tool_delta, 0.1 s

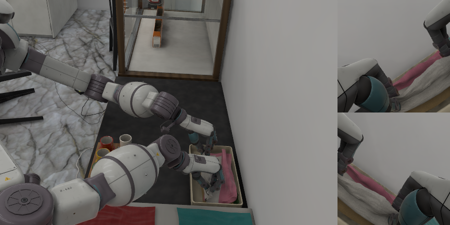R 189 862 777, 28 96 2, 96 -28 7, 0, tips 19 45 153, 25 64 154, 6 62 154. L 190 864 956, 28 96 -2, -96 28 7, 0, tips 23 -47 155, 31 -64 155, 6 -60 154. Base. Camera 927, 3 58 81, 100 -5 0

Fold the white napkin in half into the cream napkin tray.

R499511493495500498500t505526490i503482492m501493496 L500491492505499498500t502467486i497521491m501507496
